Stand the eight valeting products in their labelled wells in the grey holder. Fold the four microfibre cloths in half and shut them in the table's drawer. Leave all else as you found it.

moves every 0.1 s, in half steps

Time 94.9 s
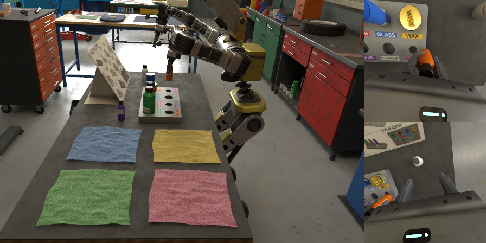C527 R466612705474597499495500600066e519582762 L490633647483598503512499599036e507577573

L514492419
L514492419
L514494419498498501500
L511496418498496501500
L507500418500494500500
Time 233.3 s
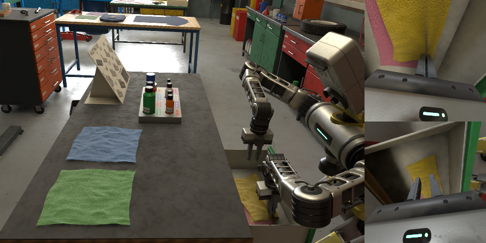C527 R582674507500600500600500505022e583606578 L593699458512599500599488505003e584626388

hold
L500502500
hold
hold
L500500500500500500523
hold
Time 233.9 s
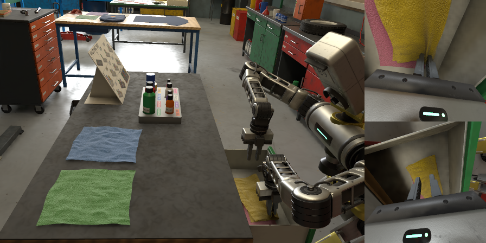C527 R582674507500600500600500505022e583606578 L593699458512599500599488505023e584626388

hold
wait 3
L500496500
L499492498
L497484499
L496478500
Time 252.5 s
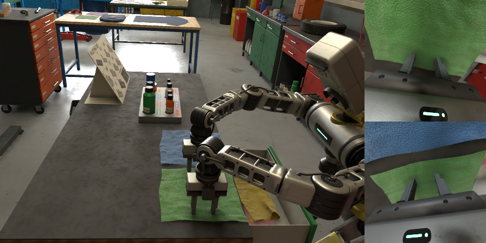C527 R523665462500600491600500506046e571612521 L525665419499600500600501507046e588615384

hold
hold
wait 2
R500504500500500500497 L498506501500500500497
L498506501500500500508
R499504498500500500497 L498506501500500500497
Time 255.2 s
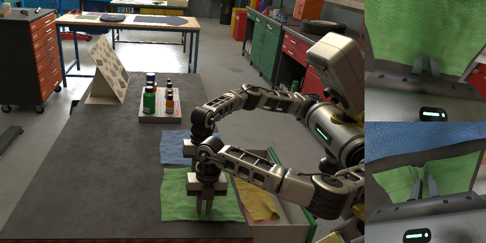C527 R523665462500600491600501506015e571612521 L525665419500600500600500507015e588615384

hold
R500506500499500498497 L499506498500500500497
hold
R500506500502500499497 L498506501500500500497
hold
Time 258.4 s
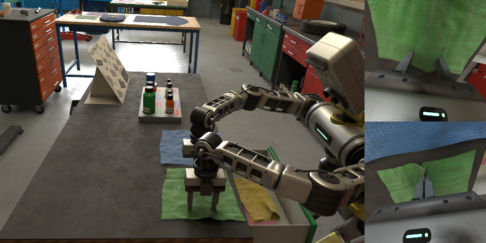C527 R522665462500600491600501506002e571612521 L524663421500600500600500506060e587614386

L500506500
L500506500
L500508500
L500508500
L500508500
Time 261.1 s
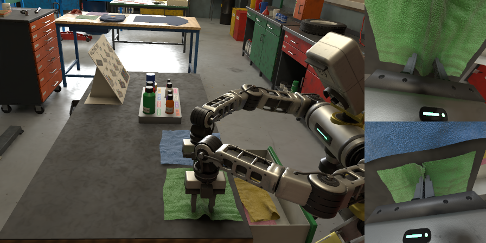C527 R522665462500600491600501506002e571612521 L524665421500600500600500506039e587615386

L500506500500500500497
hold
L499506498500498500497
hold
L499506498500500500497
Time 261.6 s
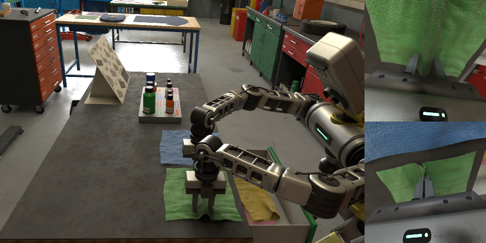C527 R522665462500600491600501506002e571612521 L524665421500600500600500506034e587615385

hold
L497506499500500500497
hold
L500506500500500500497
hold
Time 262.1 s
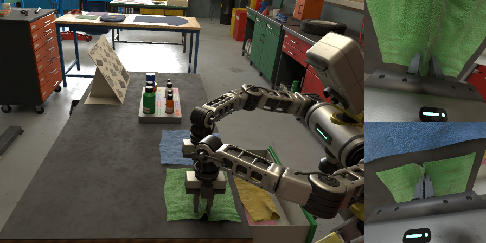C527 R522665462500600491600501506002e571612521 L524665421500600500600500506027e587615385

L499506498500500500497
hold
L497506499500500500497
hold
L500506500500500500497
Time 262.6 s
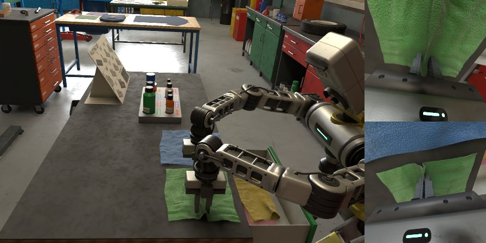C527 R522665462500600491600501506002e571612521 L524665421500600500600500506021e587616385

hold
L500506500502500499497
hold
L497506499500500500497
hold
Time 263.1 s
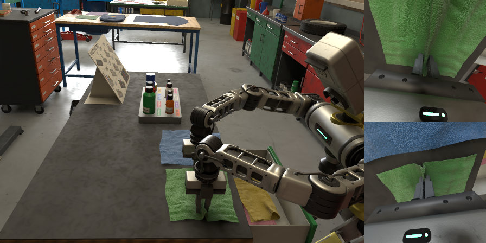C527 R522665462500600491600501506002e571612521 L524665421500600500600500506013e587616385

L500506500500500500497
hold
L500506500500500500497
hold
L499506498499500498497
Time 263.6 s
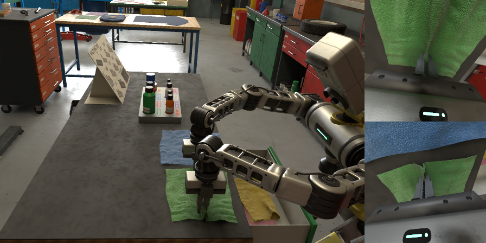C527 R522665462500600491600501506002e571612521 L524665421499600500600501506006e587616385

hold
hold
hold
hold
L499506498500500500508
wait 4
R503502501 L500502500502498499505
R504494500 L502494499
R504482500 L504482498500500500500e501482502
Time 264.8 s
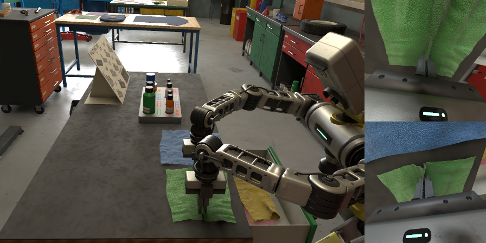C527 R523664462500600491600500506002e571612521 L524665421500600500600500506002e587616385

R504468500 L504468500
R507460501 L505460502
R506458499 L507458501
R507458501 L506456499
R509458500 L509456500
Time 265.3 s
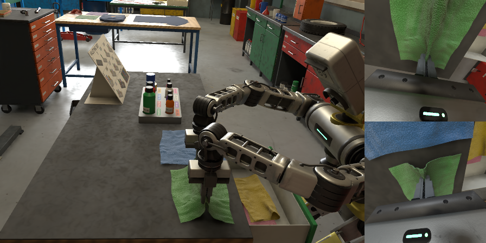C527 R524654462501600491600500506002e572607520 L526654421500600500600500506002e588610386

R512456503 L512458503
R518458505 L518456505
R523458507 L525458506
R526456508e508466523 L527456507
R528456509 L527458507
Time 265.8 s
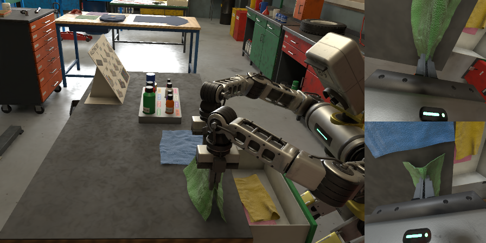C527 R529643464500600491600500506002e574600524 L530644422499600500600501506002e590605384

R528458509 L528458509
R528460509 L529460511
R530462513 L530460513e513476499
R531472521 L531472521e513472501
R535482528 L533484529e513474501
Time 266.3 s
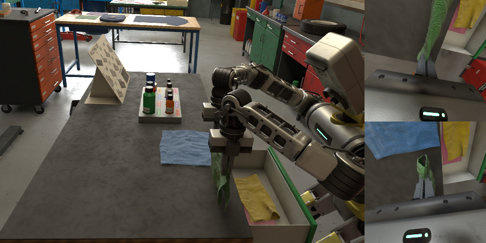C527 R538632467500600492600500506002e576593531 L539632426499600500600501506002e594599384

R536492536 L536494536e509482500
R539500542 L539500542e504490500
R538504546 L540504546e502492504
R538506546 L541504547
R540504546 L538504546
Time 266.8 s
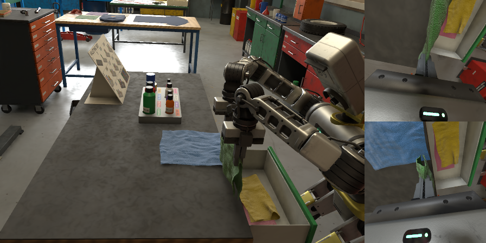C527 R548632479500600491600500506002e577591548 L550632437499600500600501506002e595596384

R540504546 L538506546
R540504546 L541506547
R538504546 L541504547
R537504543 L537504543
R532504538 L532504538
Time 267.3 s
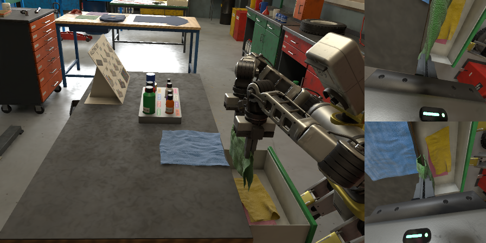C527 R558633490500600491600500506002e582592563 L559633448499600500600501506002e594594387

R524504529 L523502527
R515502518e511496519 L514500516500498500500
L506500508
R503500501
hold
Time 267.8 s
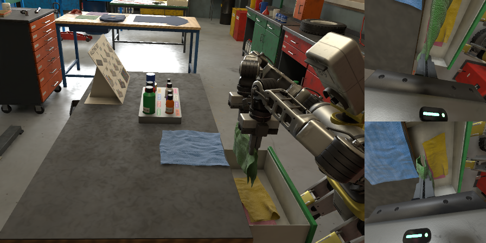C527 R562633495501600491600500506002e584592567 L564634454499600500600501507002e593593389

hold
hold
hold
hold
hold
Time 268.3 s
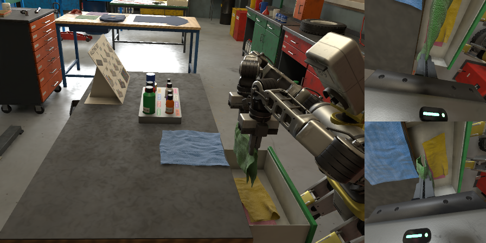C527 R562633495501600492600500506002e584592567 L564634454500600500600500507002e593593389

hold
hold
hold
R500508500 L500508500
R498516501499498503500 L500518500
R498532501498498505500 L500534500499502503500e501506493
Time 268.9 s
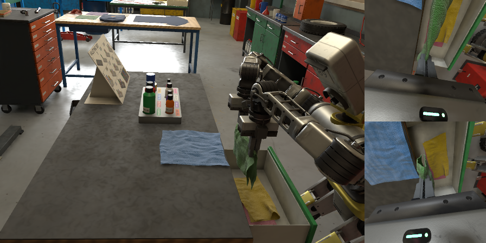C527 R562635495500600491600501507002e584592568 L564635454500600500600500507002e593594389

R498546501498500505500 L500546500501502506500
R497556499501500506500 L500554500501500506500
R495558498499500507500 L497558499501500506500
R496560500499500507500 L496558500500500509500
R494558501500500509500 L496558500500500509500
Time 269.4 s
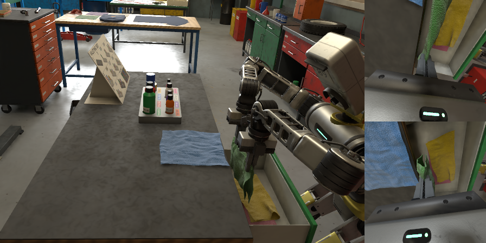C527 R561651495493599490599508507002e582598570 L563651454492600499600508506002e592599386

R493556499500500509500 L493558499500500509500
R493556499500500509500e495514504 L493558499500500509500e496516495
R494556501500500509500 L493556499500500509500
R496554500500500509500 L496552500500500509500
R497548499499500507500 L500548500499500507500
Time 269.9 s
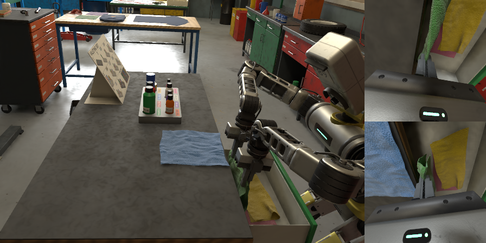C527 R560666495485598490599516507002e580603571 L562667454484599499599516506002e590604385

R504542500 L504542500
R512534501 L512534501
R518528501 L516526502
R521522502 L520524500501500497500
R522522501501500497500 L522524501
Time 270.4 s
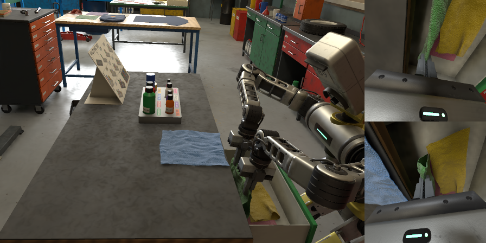C527 R564674495484598490598517507002e579607571 L566675454485599499599515506002e589608385

R522522501500500496500 L522522501500500496500
R522522501500500496500 L522520501500500496500
R522522501500500496500 L525522502500500496500
R524522500500500496500 L524522500500500496500e499500503
R522520501500500496500 L524522500500500496500e498502505
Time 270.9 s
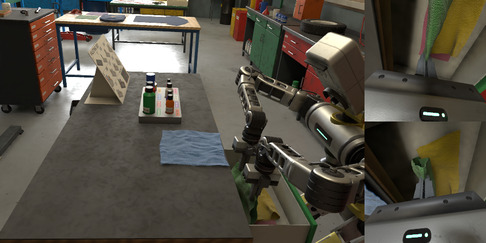C527 R570681495489599490599512507002e578610571 L572681454488599499599512506002e589611385

R523520503500500496500 L523520503500500496500
R523522503500500496500e498504495 L522522501500500496500
R522522501500500496500 L522522501500500496500
R522522499500500496500 L522520501500500496500
R522522501500500496500 L522520501500500496500
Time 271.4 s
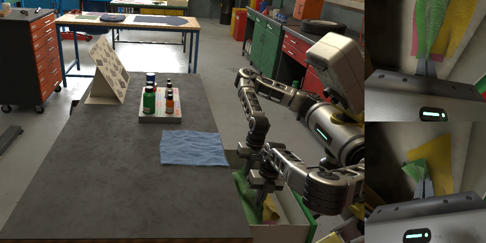C527 R576686496492599490599508507002e577612570 L578686454492600499599508506002e588613385

R521520502500500496500 L521522502500500496500
R518520501500500496500 L518522501500500496500
R518522501499500494500 L518520501499500494500
R519522503499500494500 L518520501501500493500
R519520503500500496500 L518520501
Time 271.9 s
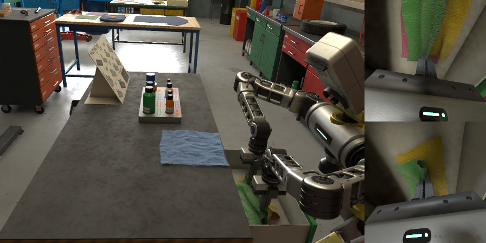C527 R581692496498599490600503507002e576616570 L583693455498600500600502506002e587617385

R518518501500500496500 L518518501500500496500
R518516501 L521518502
R518516501501500497500 L518516501
R518514501 L516512502
R515510500 L516510502
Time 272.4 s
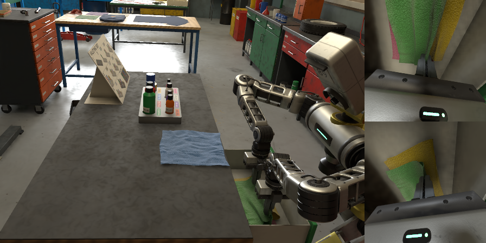C527 R586696496500600491600501507002e575619569 L588697455499600500600501506002e586620386

R511506500 L512508501
R506504499 L506504499
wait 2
R500500500
hold
R500500500500500500540 L500500500500500500540
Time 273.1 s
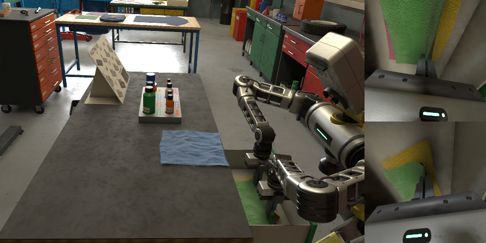C527 R587697496500600491600501507002e575619569 L590698455499600500600501506002e586621386

R500500500500500500540 L500502500500500500540
R500500500500500500536 L500502500500500500536
L500500500
hold
hold
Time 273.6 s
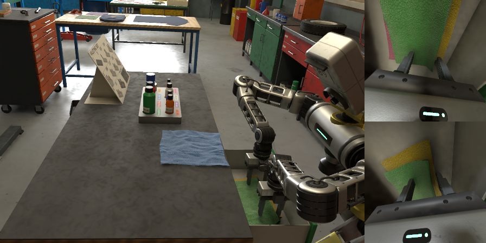C527 R587697496500600491600501507056e575619569 L590698455499600500600501506056e586621386

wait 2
R500494500 L500494500
R500486500 L500484500
R500472500 L500470500
R500460500e507470506 L500460500
R501452502e510466507 L500452500
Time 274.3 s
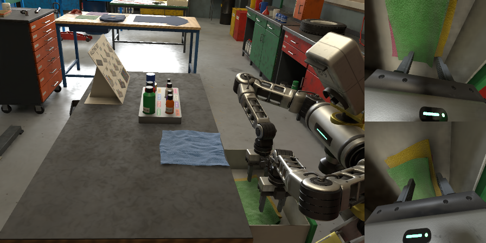C527 R587692496500600491600501507056e576616569 L590692455499600500600501506056e587617386

R500448500e510470507 L500448500
R498444501e511468510 L496444502
R495442502 L495442502
R492438506 L491436504
R488432508 L487432506e512462501
